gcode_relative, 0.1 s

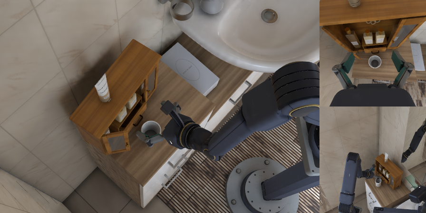R 560 -100 191, 61 -52 -60, -65 -76 0, 96. Camera 593 223 1123, -6 -36 -93, -100 5 4

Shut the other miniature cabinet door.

G91 G1 X9.5 Y-0.4 Z0.1 A-0.5 B0.1 C0.3 S96.0
